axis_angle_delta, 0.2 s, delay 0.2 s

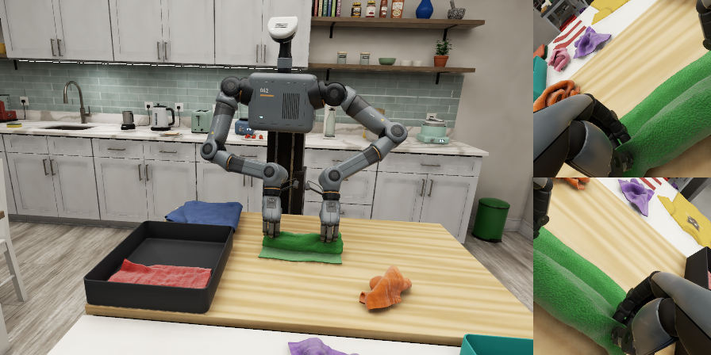R 421 57 848, -24 -3 -97, 96 14 -24, 3, tips 18 40 122, 25 60 124, 6 61 125, -13 55 121. L 401 240 846, -18 -1 -98, -97 -14 18, 6, tips 17 -38 122, 25 -61 124, 6 -61 124, -14 -58 121. Base. Camera 1534 261 1388, -94 -20 -28, -22 97 3

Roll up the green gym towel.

right position: 0.4 0.1 0.4; rotation: -0.11 0.99 0.08 3.0; gripper: 0.0; thumb: 0.1 1.2 -0.5; index: -0.1 -0.8 -0.3; middle: 0.0 -0.6 -0.3; ring: 0.0 0.1 0.0
left position: 0.4 0.1 0.6; rotation: -0.17 0.99 -0.01 5.6; gripper: 0.0; thumb: 0.2 -1.3 -0.4; index: -0.1 0.9 -0.3; middle: 0.0 0.4 -0.2; ring: 0.0 0.2 0.0
base: 0.0 0.0 0.0
